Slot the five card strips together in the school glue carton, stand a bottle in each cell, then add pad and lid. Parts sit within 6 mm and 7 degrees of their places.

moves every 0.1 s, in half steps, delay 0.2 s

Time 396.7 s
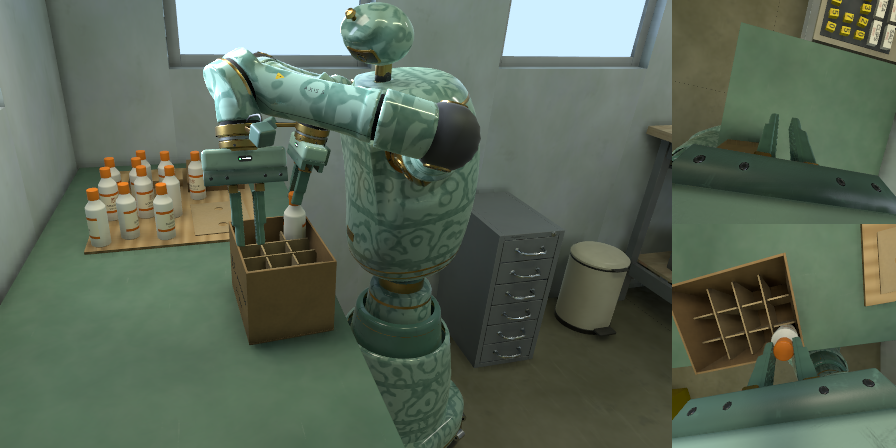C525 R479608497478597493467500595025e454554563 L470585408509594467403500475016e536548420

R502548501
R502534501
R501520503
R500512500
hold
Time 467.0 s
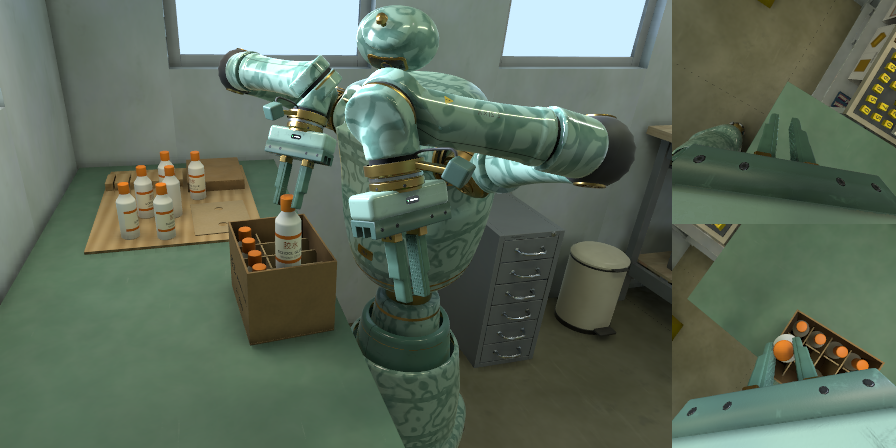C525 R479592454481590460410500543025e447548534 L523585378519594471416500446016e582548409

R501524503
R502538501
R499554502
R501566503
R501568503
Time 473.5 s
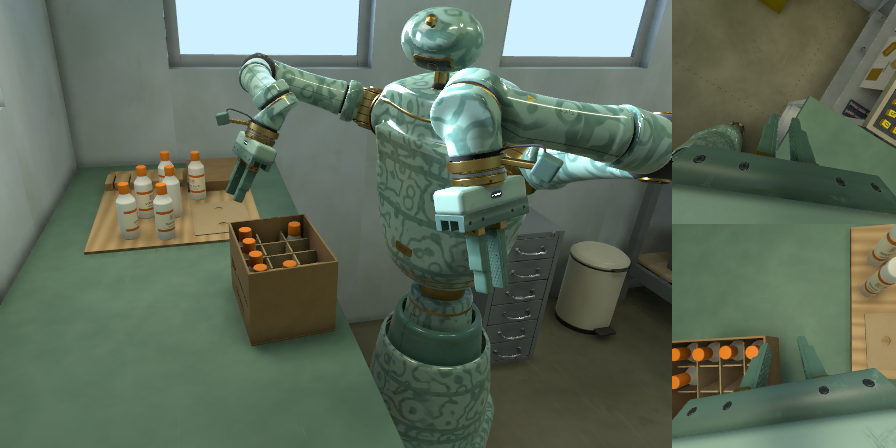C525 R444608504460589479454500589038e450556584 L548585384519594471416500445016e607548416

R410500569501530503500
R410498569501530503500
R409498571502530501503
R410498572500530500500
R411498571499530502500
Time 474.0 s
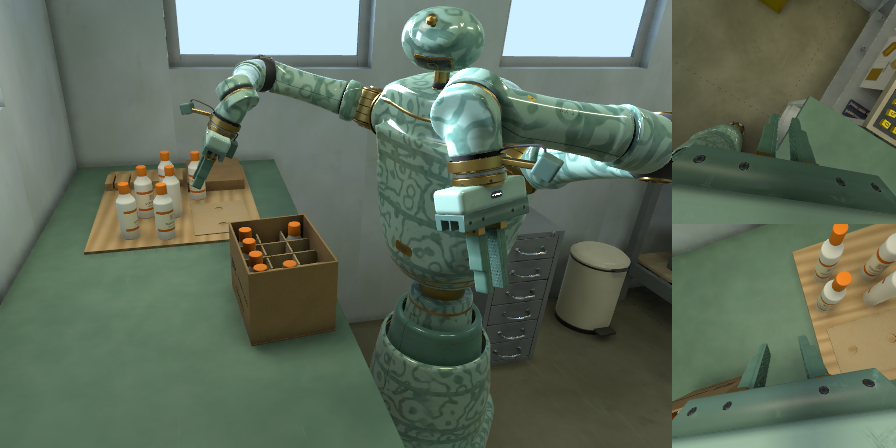C525 R420608522456589491480500598044e450559599 L548585384519594471416500445016e607548416

R415500568501528503500
R423500561502526501500
R435502550500522500500
R453506538500516500503
R473514523501510503500
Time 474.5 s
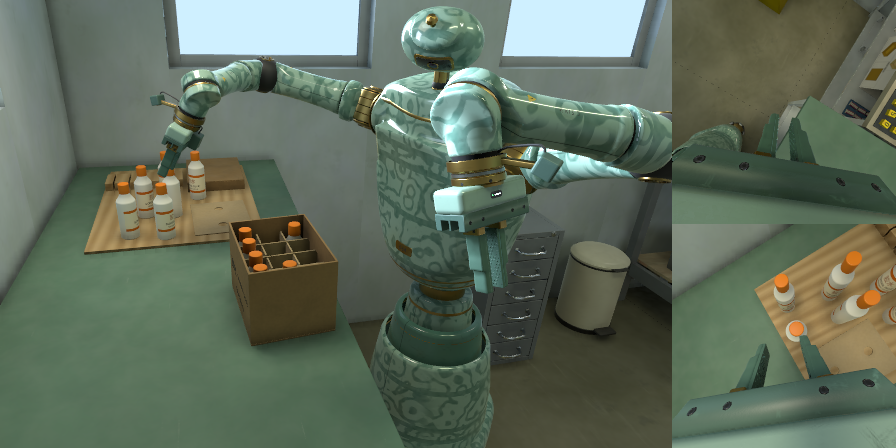C525 R398609539455589502505500600044e451560605 L548585384519594471416500446016e607548416

R489522509
R498524503
R500520500500500500500
R500512500
hold
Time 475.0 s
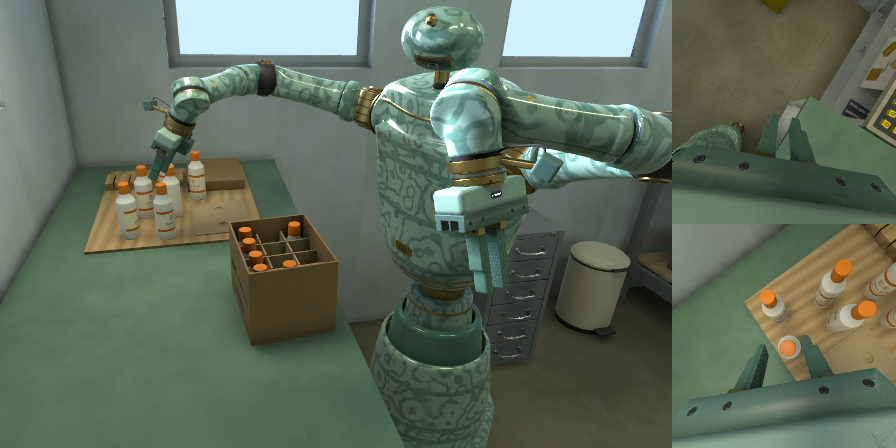C525 R393614544455589505511500599047e450563606 L548585384519594471416500445016e607548416

R502500501
hold
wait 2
R503508502
R505518503
R504530505501500498500
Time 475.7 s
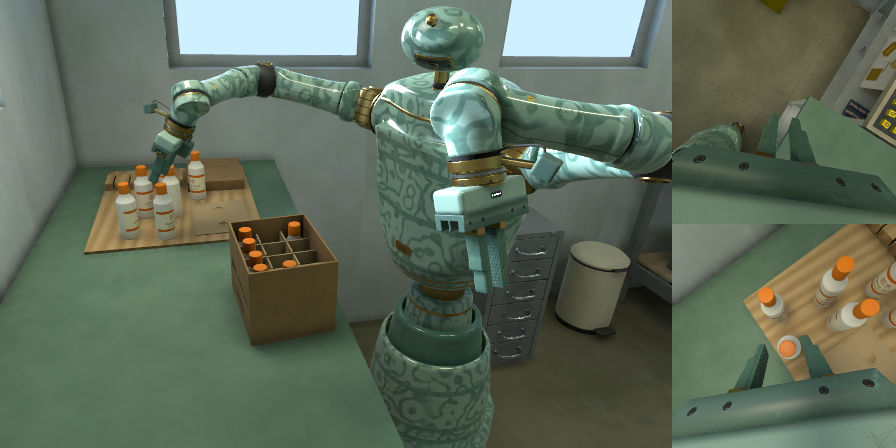C525 R393615544455589505511500599047e450564606 L548585384519594471416500445016e607548416

R503534502
R502530501
R500518500
R502508501
R502502501
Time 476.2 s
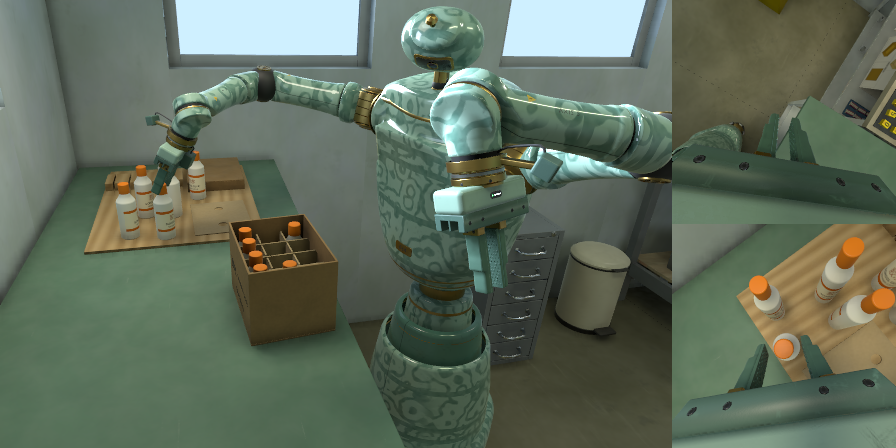C525 R393622544456589506511499599047e450567606 L548585384519594471416500445016e607548416

hold
R500498500500500500460
R500498500500500500460
R500498500500500500460
R502498501500500500490
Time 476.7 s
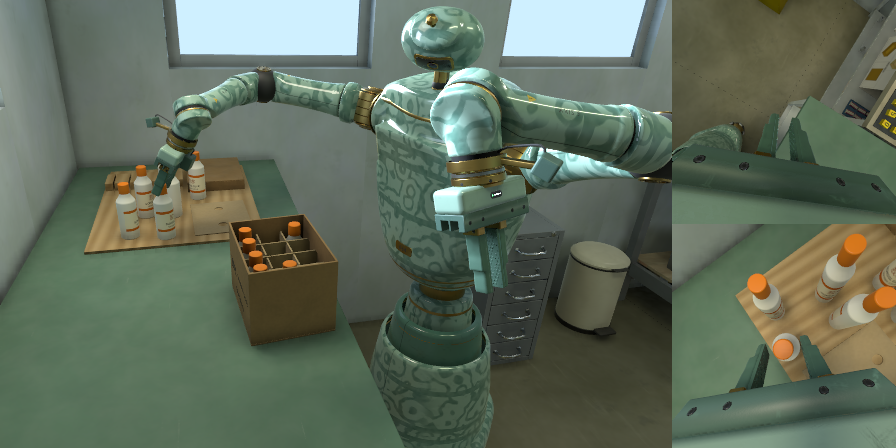C525 R393623544456589506511499599029e450567606 L548585384519594471416500445016e607548416

R502498501499500502490
R502498501499500502490
hold
hold
hold
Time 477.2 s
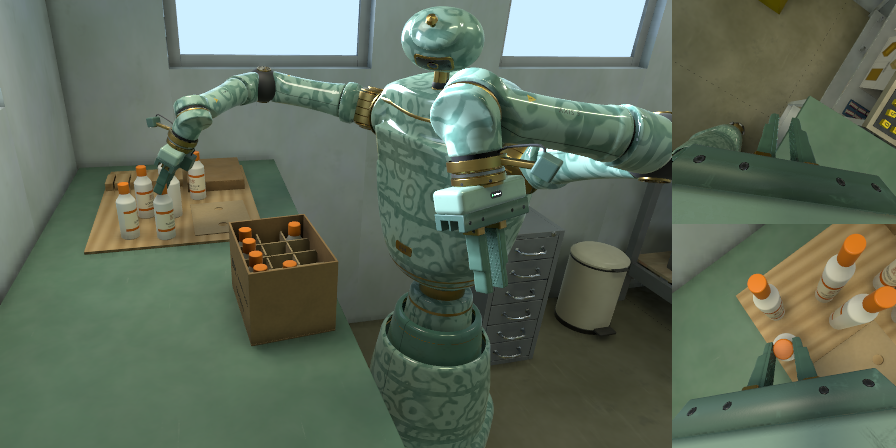C525 R393623544455589505511500599025e450567606 L548585384519594471416500445016e607548416

hold
R500486500
R500472500
R503450499
R508436496
R524436485
R541444472500498500500
R560444458500496500500
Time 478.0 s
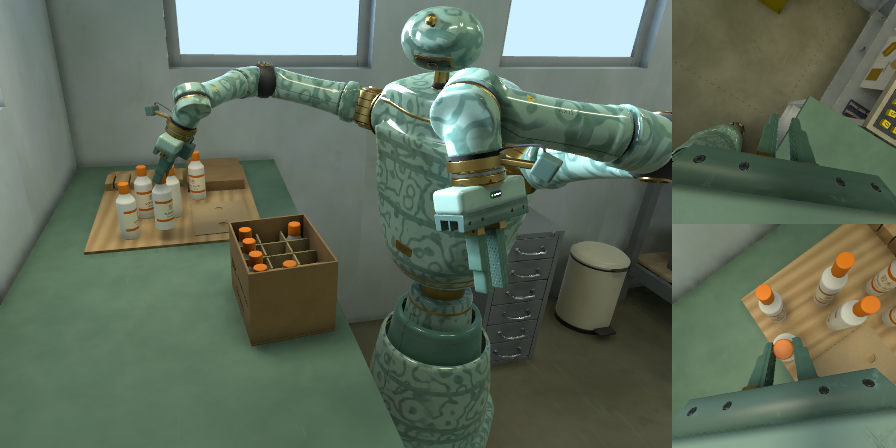C525 R394613544455589505511500599025e450562606 L548585385519594471416500445016e607548416

R571440449500494500500
R576436445500494500500
R579436444500494500500
R579438444500494500500
R579436444500494500500
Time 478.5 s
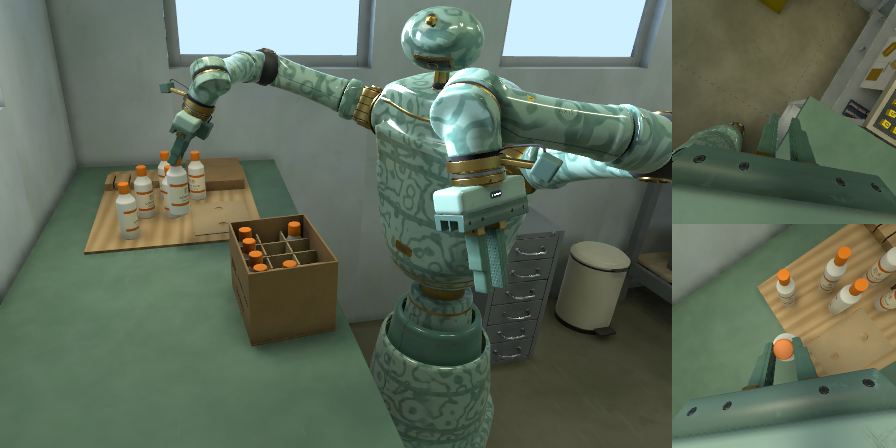C525 R409599533455589504508500600025e452554601 L548585384519594471416500445016e606548416

R580438443498494499500
R580440443498494499500
R584450441500494500500e516466444
R587458438500494500500
R589474437500494500500
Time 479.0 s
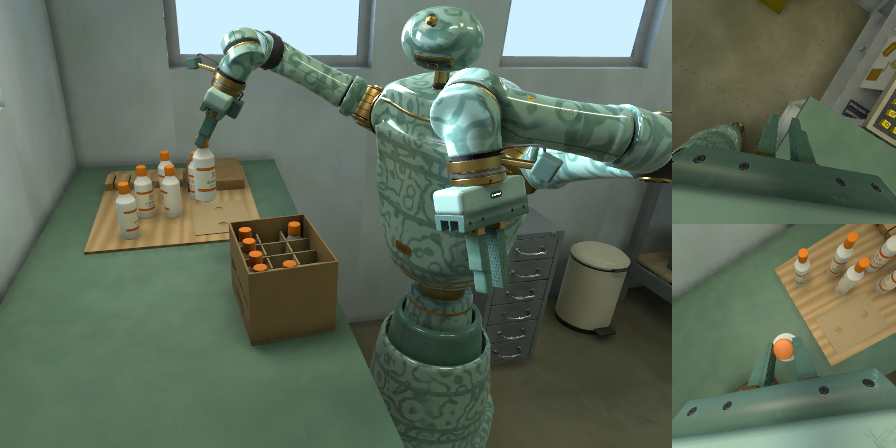C525 R429583519455589501502500600025e455542590 L548585384519594471416500445016e606548416

R589484437500494500500
R589494437500494500500
R586500440500494500500
R574502448497494501500
R558502460497494501500
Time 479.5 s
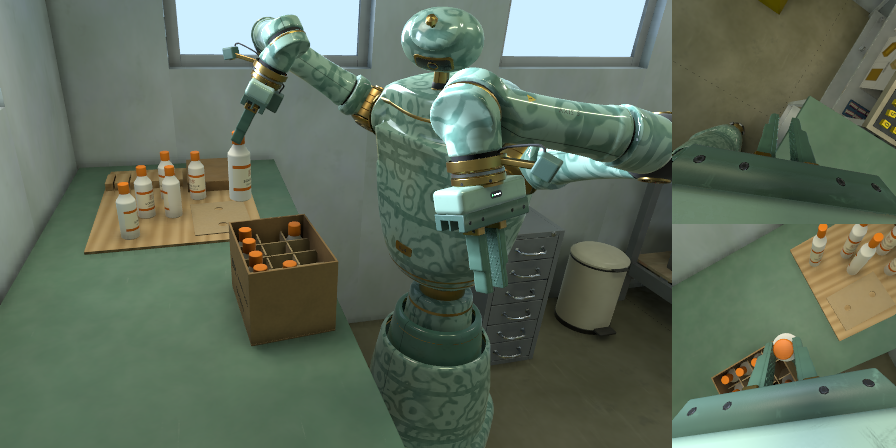C525 R452577502455589499497499600025e461535573 L548585384519594471416500445016e606548416

R537508474e508506467
R522516486e500512478
R509518494e495514489
R503514499
R501508503
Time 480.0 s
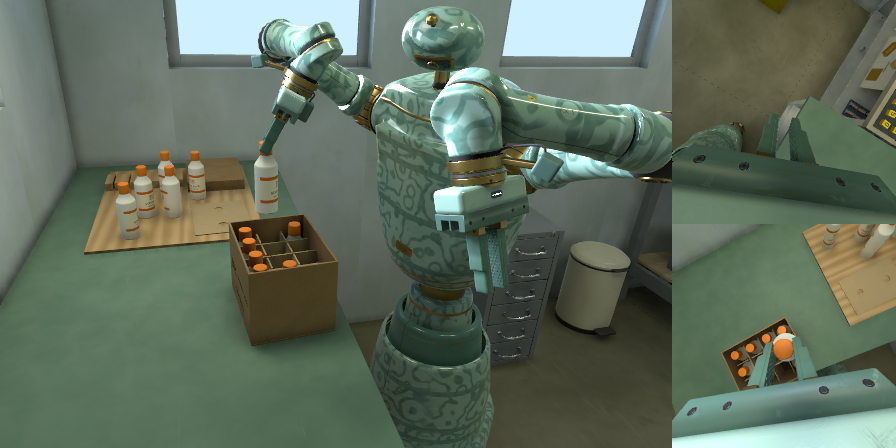C525 R465579492455589497494500600025e465535562 L548585384519594471416500445016e607548416

hold
hold
R500498500
hold
hold
R504508501503498499500
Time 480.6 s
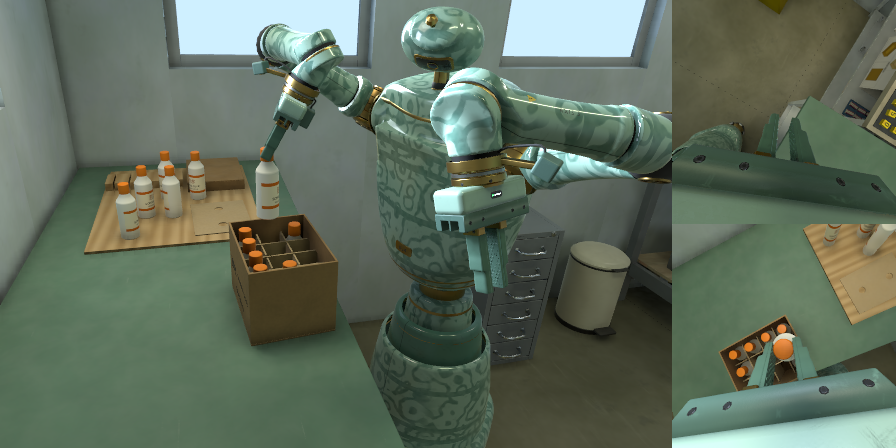C525 R465582492455589497494500600025e464537561 L548585384519594471416500445016e607548416

R507520500503496499500
R506526499501496498500
R503528499501496498500
R502528501
R502528501
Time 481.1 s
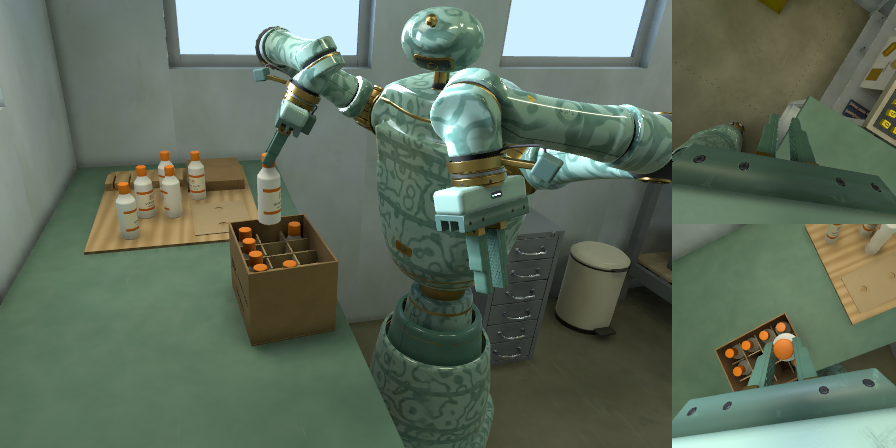C525 R466585492455589497491499600025e463538561 L548585384519594471416500445016e607548416

R502528501
R501528503
R501524503
R501520503
R502520501
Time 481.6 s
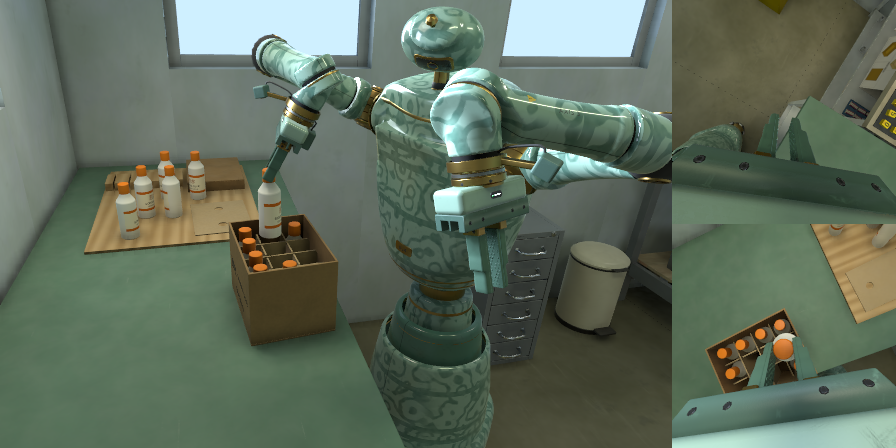C525 R466593492456590497490499600025e461543560 L548585384519594471416500445016e607548416

R502528501
R502544501
R502558501e484542492
R500564500
R500566500
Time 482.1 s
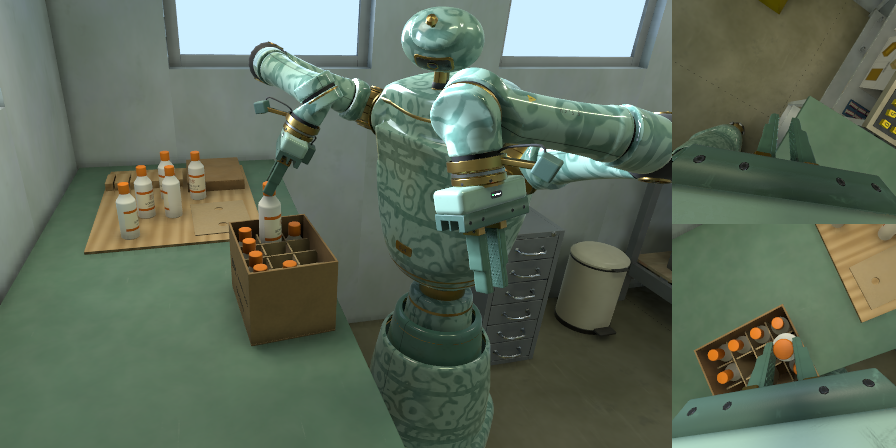C525 R466601492456590497491499600025e459547559 L548585384519594471416500445016e607548416

R502564501
R503562502
R502548501
R499532502
R499520502
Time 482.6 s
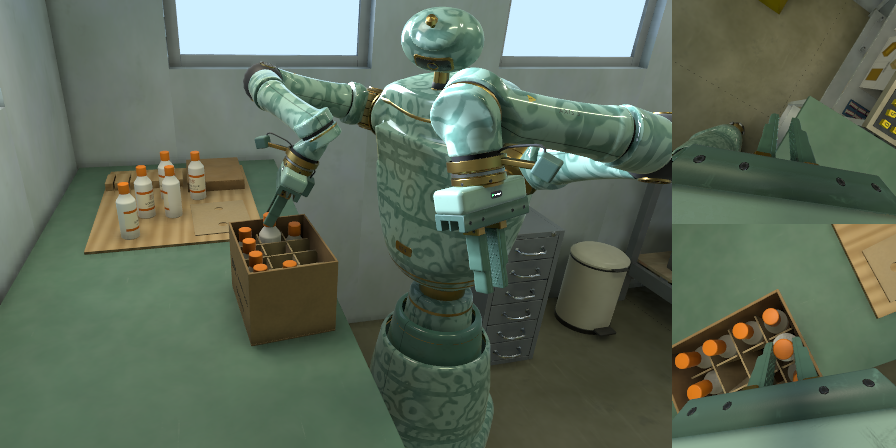C525 R466619492456590497491499600025e456558556 L548585384519594471416500445016e607548416

R502512501
hold
R502500501
hold
hold
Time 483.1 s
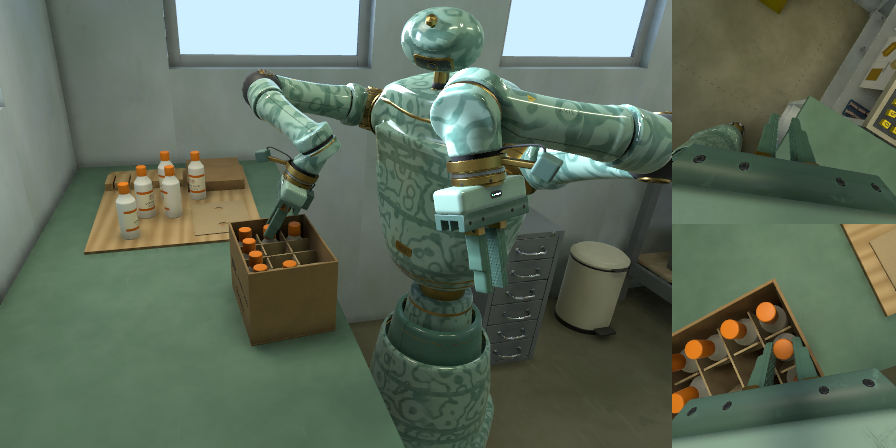C525 R466624492456590497491499600025e456561556 L548585384519594471416500445016e606548416

R500502500500500500510
R500502500500500500504
R501500503
hold
R502492501
R500480500
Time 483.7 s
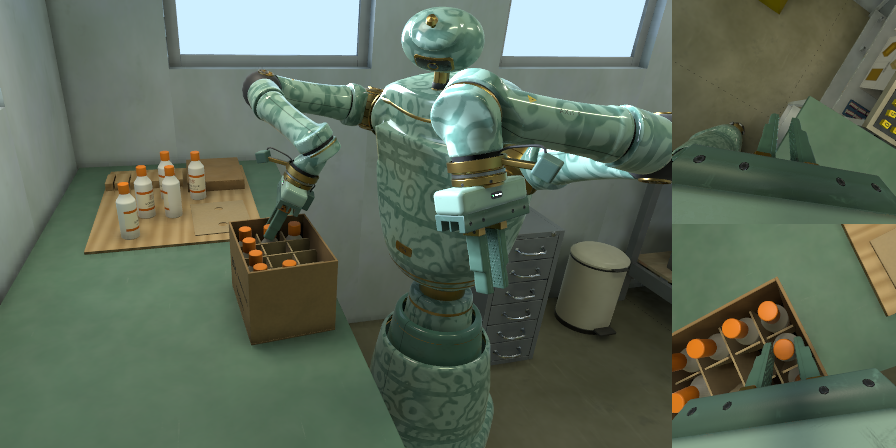C525 R466624492456590497490499600029e455562556 L548585384519594471416500445016e606548416

R499462502
R498446503
R484448509500502500500e502472516
R465464520501504503500e492486530
R439482534499504504503
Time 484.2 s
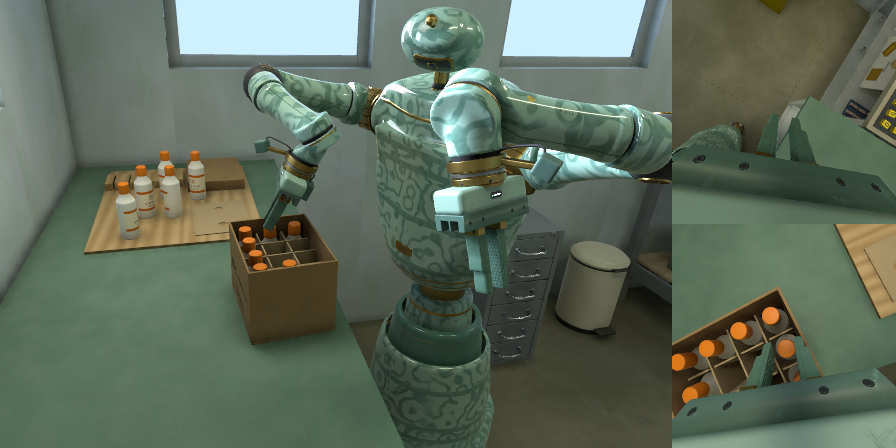C525 R466617492456590497490499600029e456557557 L548585384519594471416500445016e606548416

R417490545499506504500
R405494552501508506500
R400494555500508507500
R400494555500508507504
R400492555500508507500
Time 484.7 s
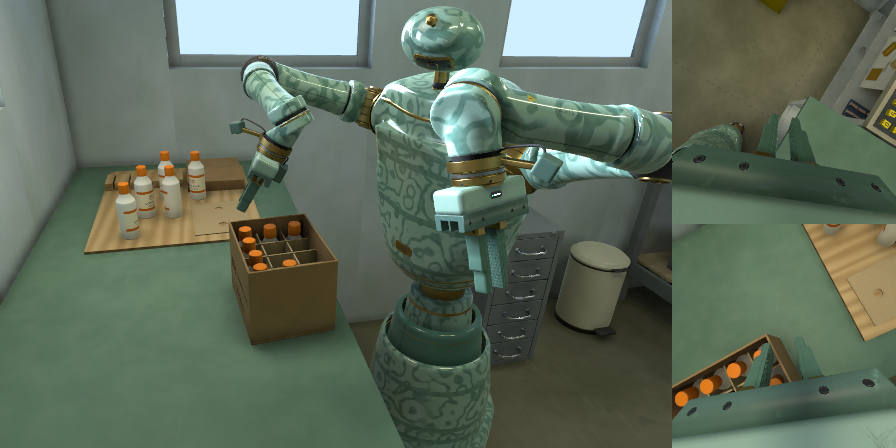C525 R449612501453588499495499600032e452555570 L548585384519594471416500446016e607548416

R400492555500506507500e491514557
R400492555500506507500
R401496554500508507504
R401494554500508507500
R401494554500508507500
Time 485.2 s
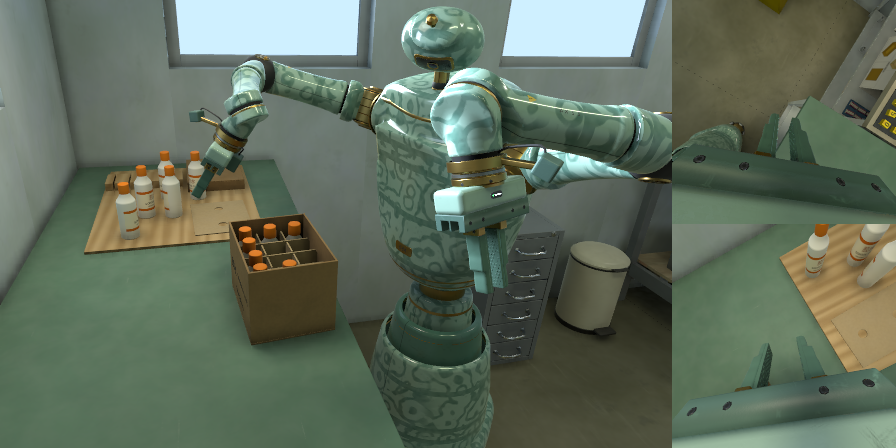C525 R422611515448585502501499600036e449557587 L548585384519594471416500445016e607548416

R400492555500508507500
R400492555500508507504
R400494555500506507500
R405494552500506507500
R409494549500506507500
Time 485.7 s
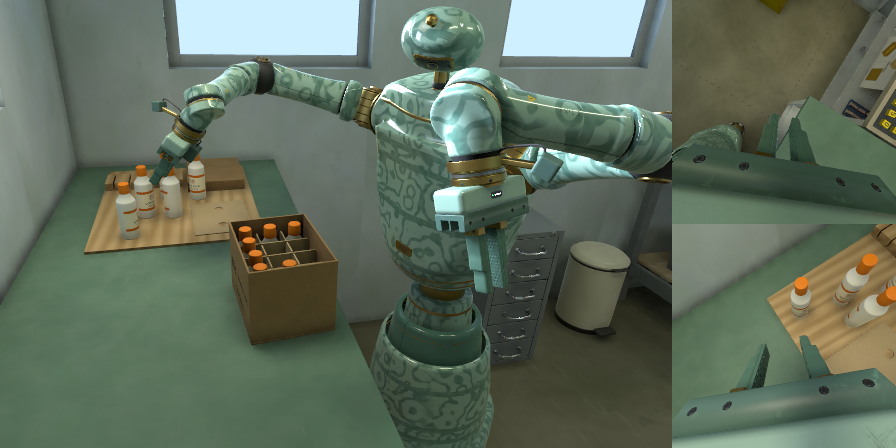C525 R396609529444582506509499600044e449560595 L548585384519594471416500446016e607548416

R420494543500506507500
R439500534498506506500
R459508521499504504503
R479518510
R492524502
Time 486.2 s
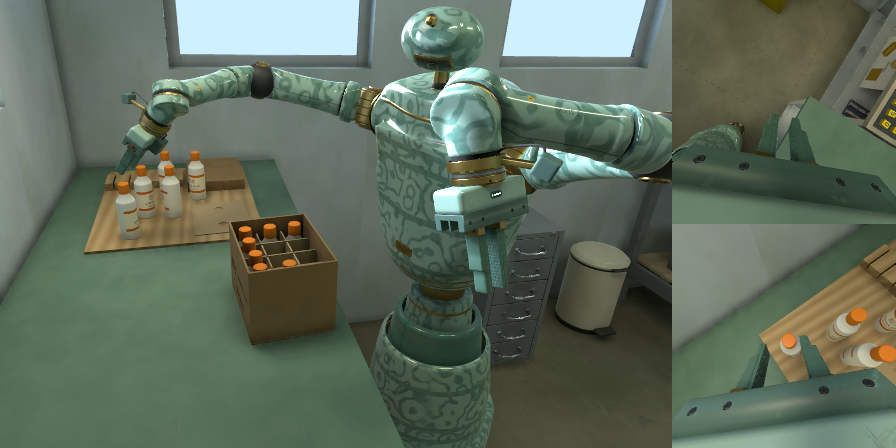C525 R374609541440580509514500599044e449563596 L548585384519594471416500446016e607548416

R500522500
R501514498
R502508501
hold
R502500501
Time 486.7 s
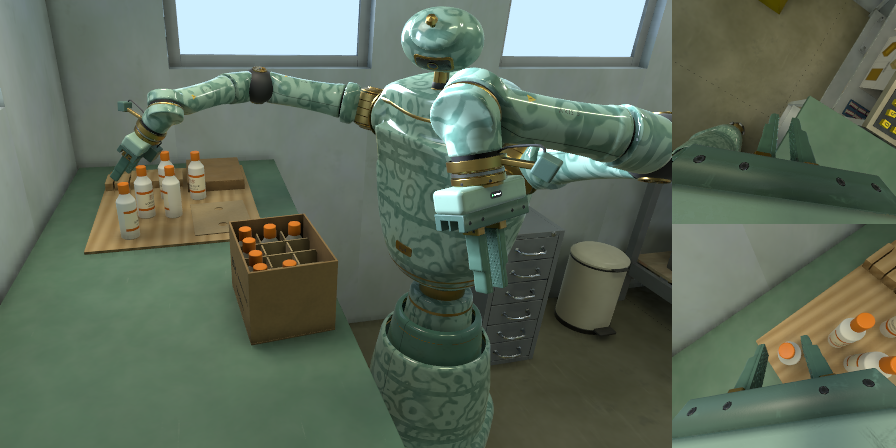C525 R370614543439579509515500599047e448566595 L548585384519594471416500445016e607548416

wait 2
R500508500
R500518500
R502528501
R502532501
R502528501
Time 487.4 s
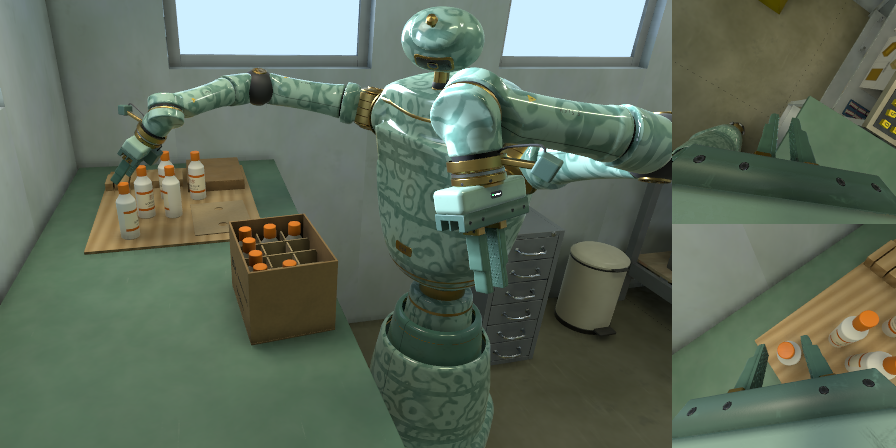C525 R370616543439579509515500599047e448567595 L548585384519594471416500445016e607548416

R500518500
R500510500
hold
R502498501
R502498501500500500460
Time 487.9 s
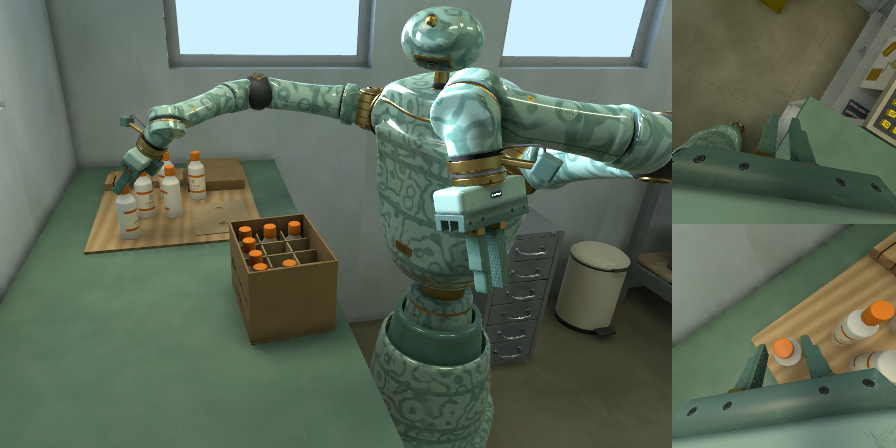C525 R370623543439579509515500599047e447570595 L548585384519594471416500445016e607548416

R502498501500500500460
R502498501500500500465
hold
hold
hold
R500486500
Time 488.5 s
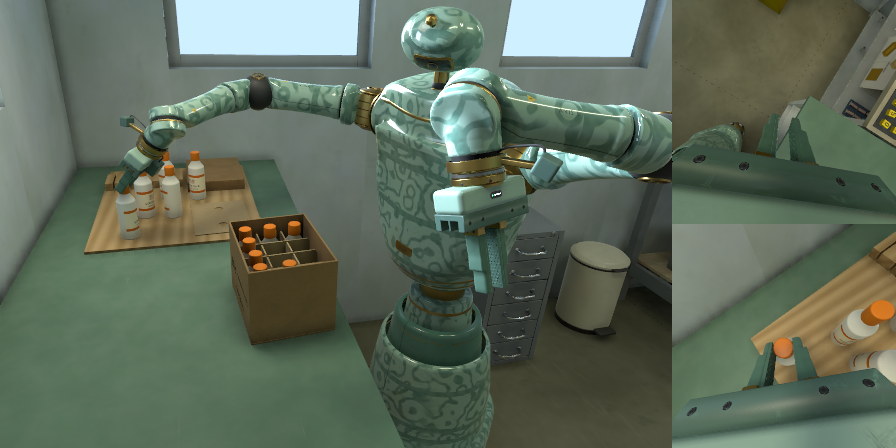C525 R371622543439579509515500599025e447570595 L548585384519594471416500445016e607548416

R500470500
R503450499
R508440496
R523444484500496500500
R542456470500494500500
R563458456500492500500
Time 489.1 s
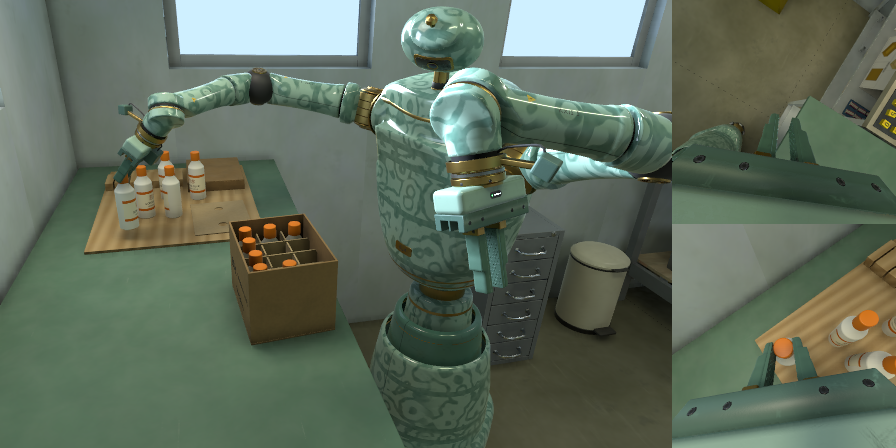C525 R371614543439579509515500599025e448566595 L548585384519594471416500445016e607548416

R577456446500490500500
R585454439500488500500
R586454437500488500500
R586454437500488500500e506472477
R589454437500488500500
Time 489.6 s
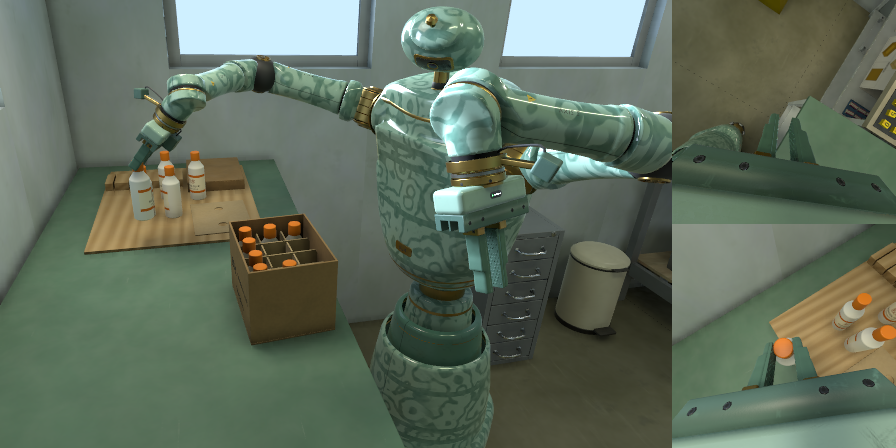C525 R389601529439579504506500600025e450556594 L548585384519594471416500445016e606548416

R589454437500488500500
R589452437500488500500
R587452438500488500500
R589454437500488500500
R587458438498488499500
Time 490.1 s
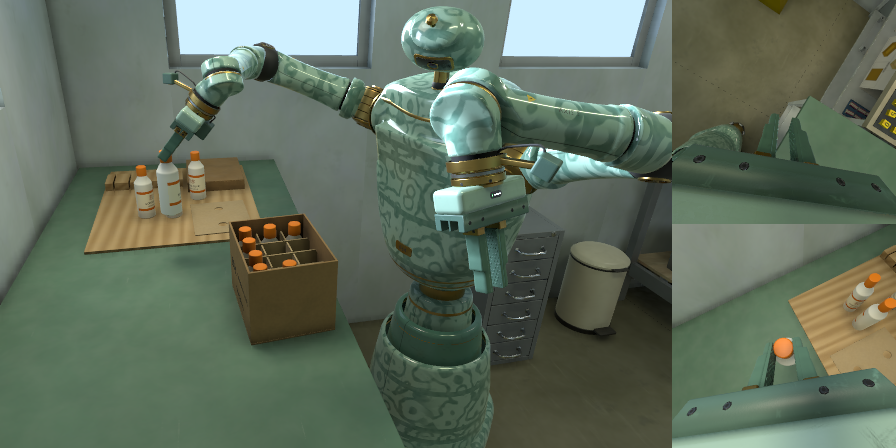C525 R410591515438579498496499600025e452549588 L548585384519594471416500445016e606548416

R589460437498488499500
R589468437500488500500
R591476433500488500500e523482438
R594484433500486500500
R594494433500486500500
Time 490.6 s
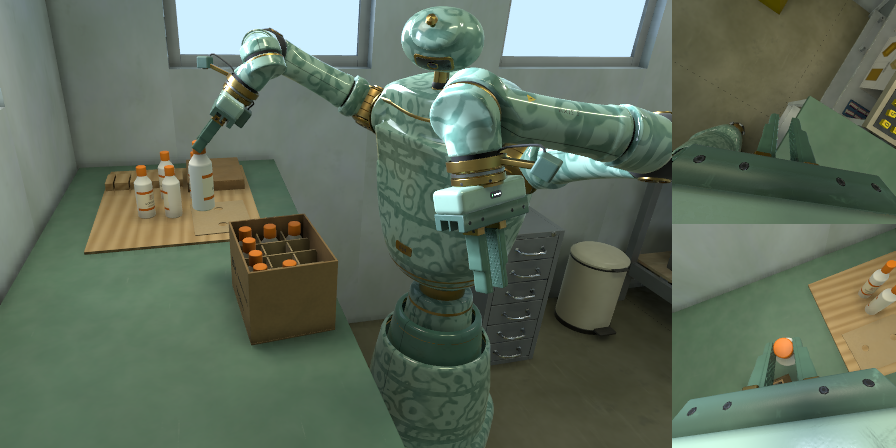C525 R432581498439579491485500599025e458540575 L548585384519594471416500445016e606548416

R595498434500488500500
R592500434500488500500
R591500436498486499500
R587500438498486499500
R576500448500490500500e535504444
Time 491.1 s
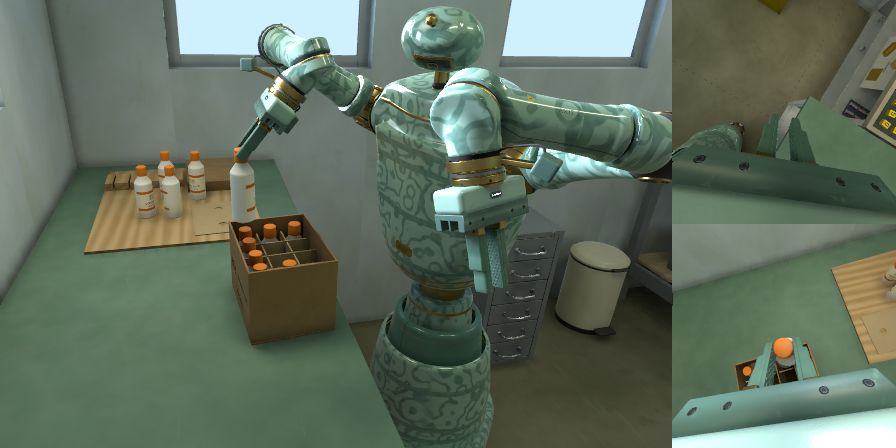C525 R457579481441579485474499597025e466536557 L548585384519594471416500445016e606548416

R562502458500492500500
R541508472500494500500
R522514486
R508516496
R503514499500498500500
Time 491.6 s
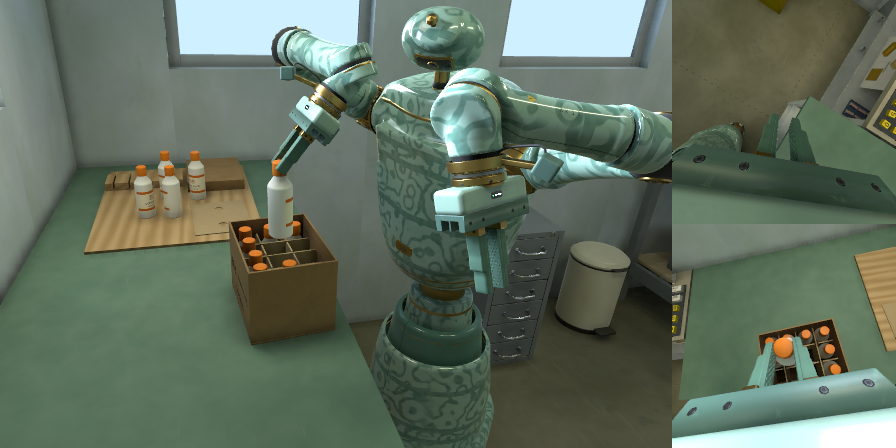C525 R475580468443579480466499594025e475537544 L548585384519594471416500445016e607548416

R502508501
R501504503
hold
hold
hold
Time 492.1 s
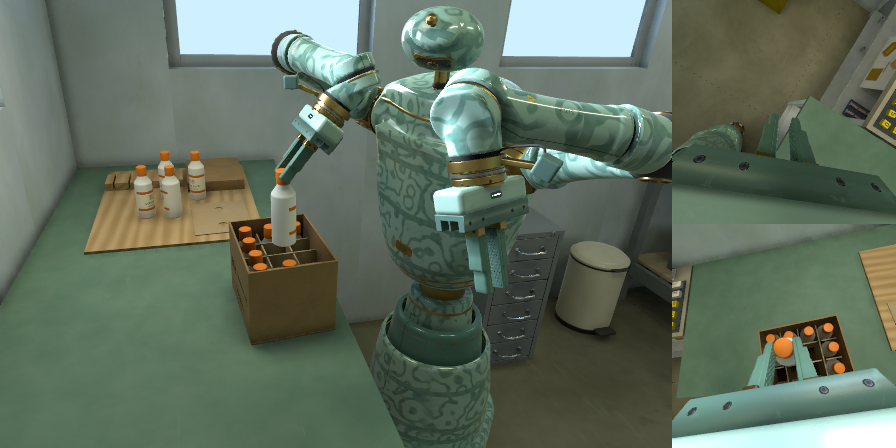C525 R476583467443579479465499594025e474538543 L548585384519594471416500445016e607548416

R499508502
R496518502498502499500
R496524502
R498526503
R501530503
R502532501
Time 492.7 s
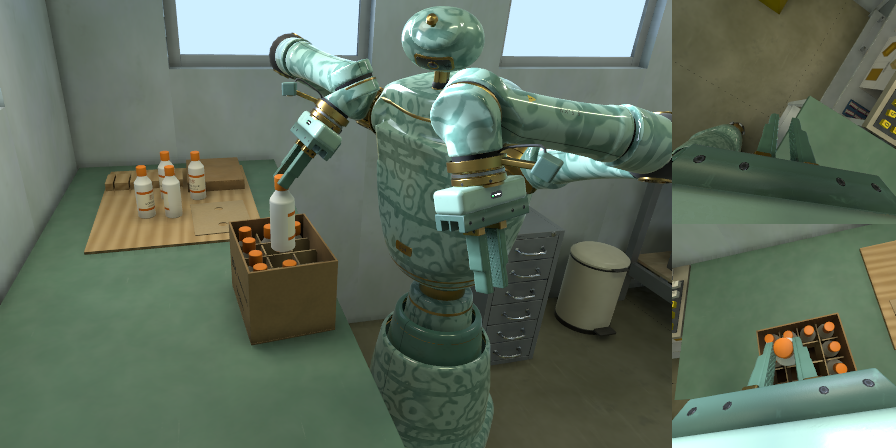C525 R475587467443580479466500594025e473541543 L548585384519594471416500445016e607548416

R502528501
R502524501
R502520501
R502522501
R500538500
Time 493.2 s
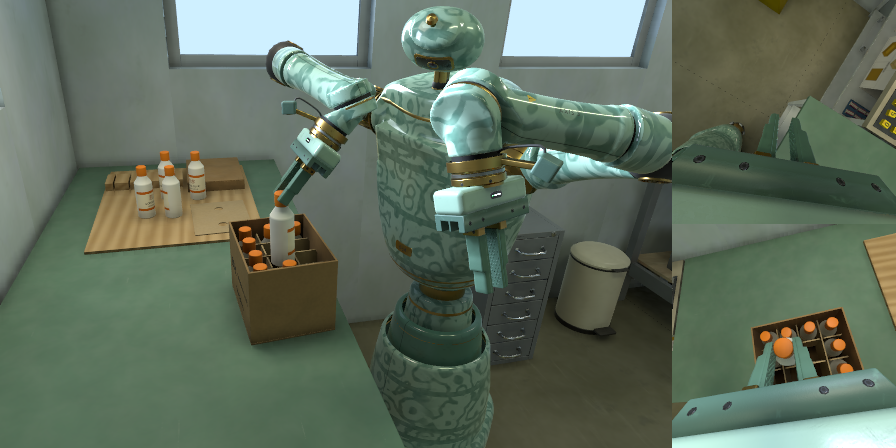C525 R475595467443580479466500594025e471544542 L548585384519594471416500445016e607548416

R500554500
R501566503e489542488
R501568503
R500570500502500501500e497534486
R503564499e505520486
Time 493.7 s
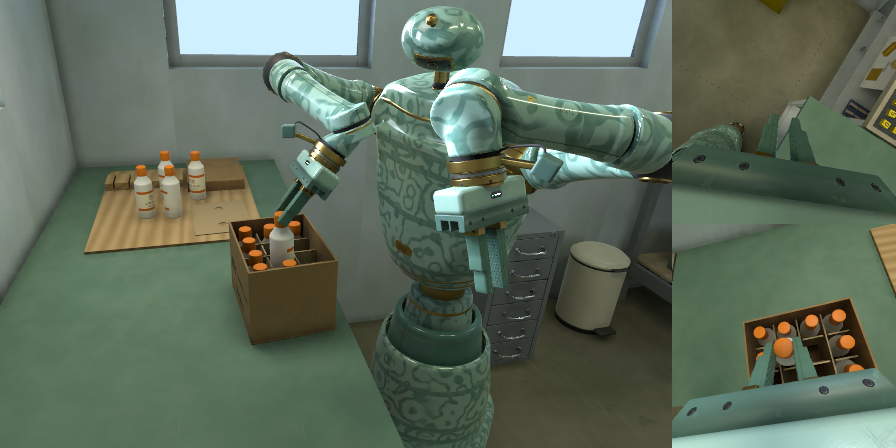C525 R475606467443580479466500594025e469550540 L548585384519594471416500446016e606548416

R503552502e502520489
R502540504e496524495
R499524502e497516498
R501514503
hold
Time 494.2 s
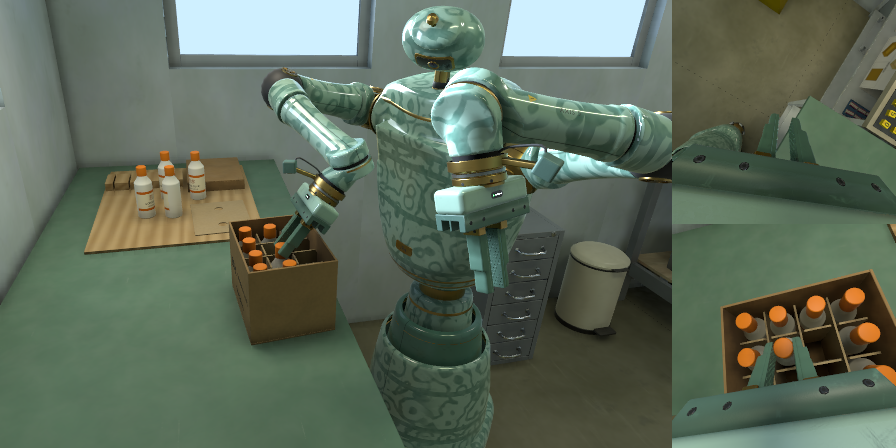C525 R475622467443579480466499594025e469558537 L548585384519594471416500445016e607548416

R502502501
R500502500
hold
R500498500500500500500
hold
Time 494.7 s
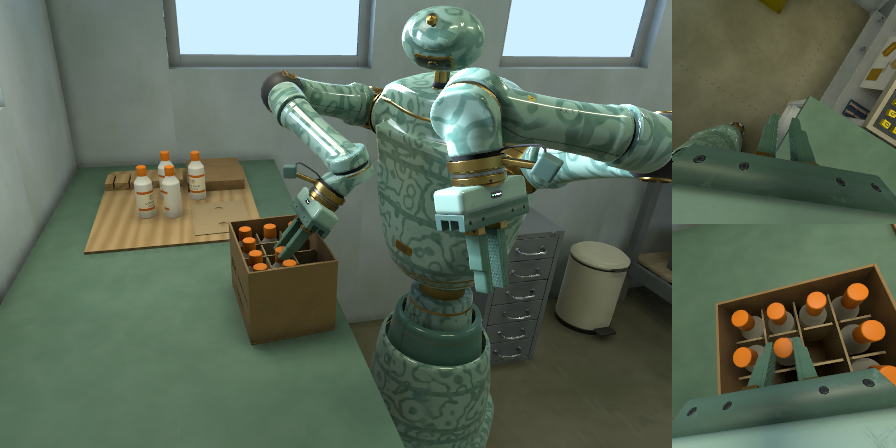C525 R475623467442579480466499594025e469559537 L548585384519594471416500445016e607548416

hold
hold
R502500501500500500510
R502500501500500500505
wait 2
R499498502
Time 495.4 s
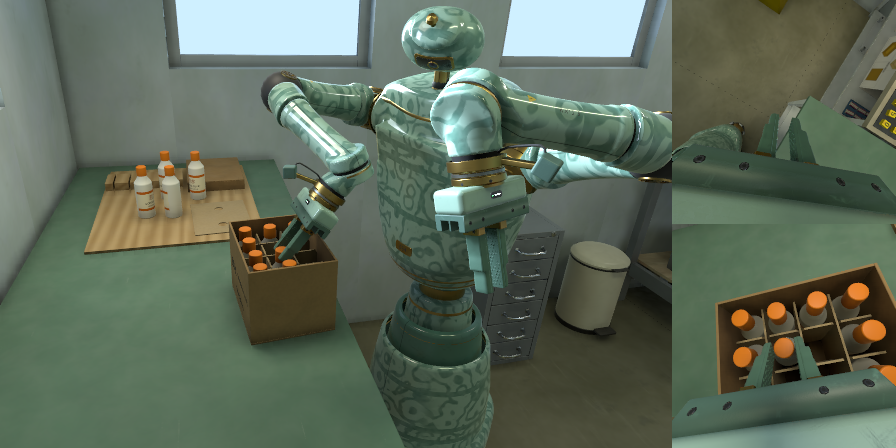C525 R475624467442579480466499594030e469559537 L548585384519594471416500445016e607548416

R499490502
R502478501498500499500
R501460503
R498448506
R487454520501504498500
R471470536501508496500
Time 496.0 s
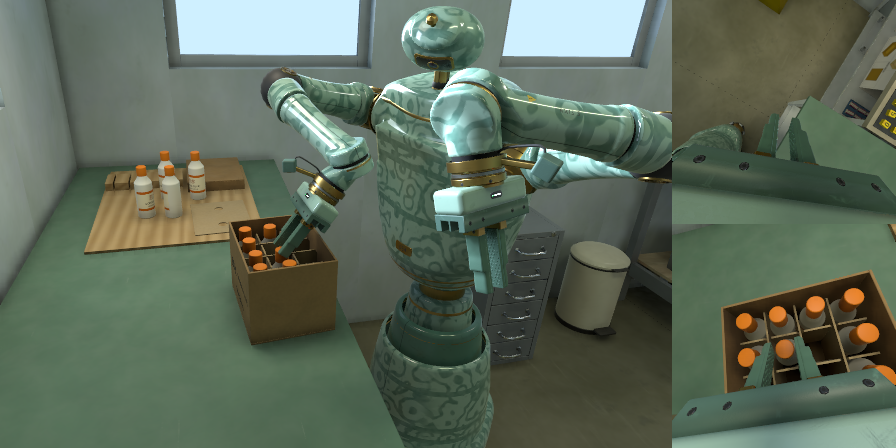C525 R475618468443579479466500594030e469554539 L548585384519594471416500445016e607548416

R454486558499510494500
R441494576500514493503e449502576
R434496588500516490500e448502588
R432498589500516490500e455500592
R432498589501516491500e462502592
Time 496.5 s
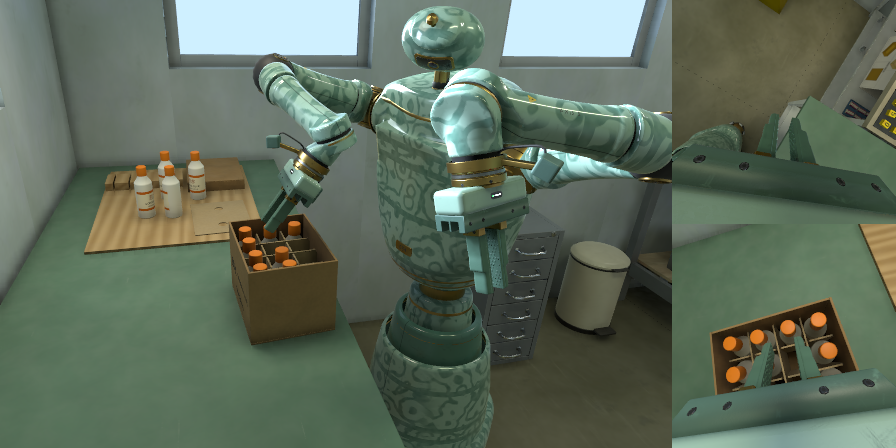C525 R466612479445581483473501596033e462552550 L548585384519594472416500445016e607548416

R431498588502516489503e468508590
R430496590502518489500e474508596
R431496591501518491500
R432496589501516491500
R434498588500516490503
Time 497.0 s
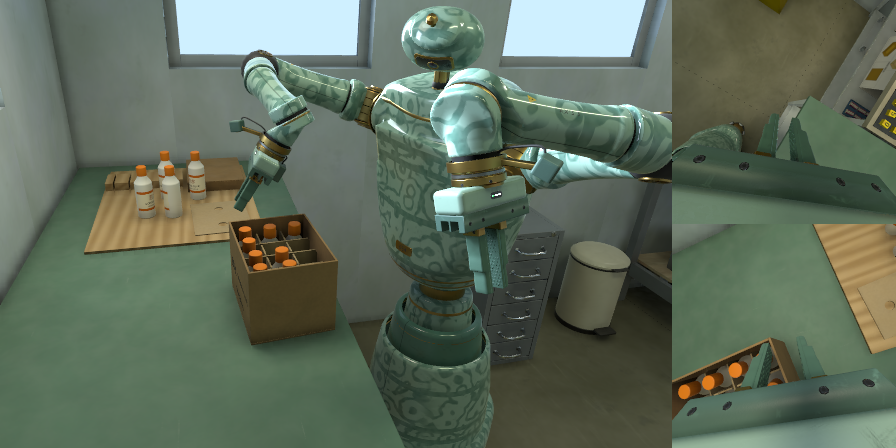C525 R448612502451586491487503599036e452553575 L548585384519594472416500445016e607548416

R432498589500516490500
R432496589501516491500
R432496589501518491500
R434496588501518491503
R434496588501516491500
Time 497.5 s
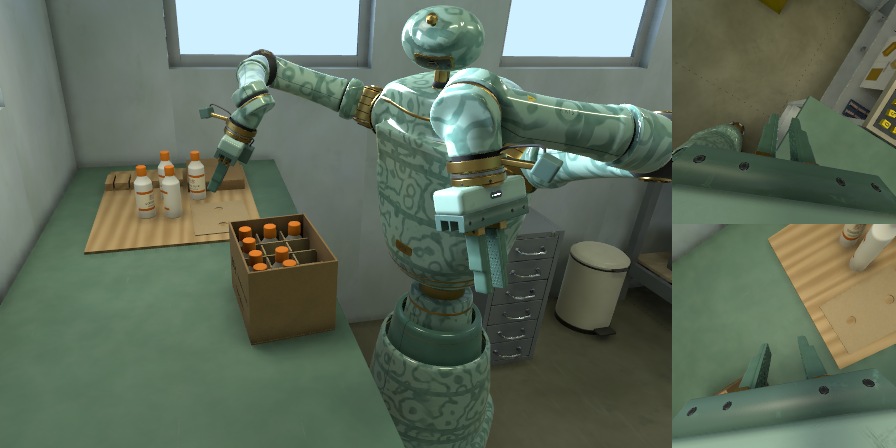C525 R430611525458591497501504600039e451555599 L548585384519594471416500446016e607548416

R432496589501516491500
R434496588501516491500
R434496588501516491500
R434496588500516490500
R434496588501516491504
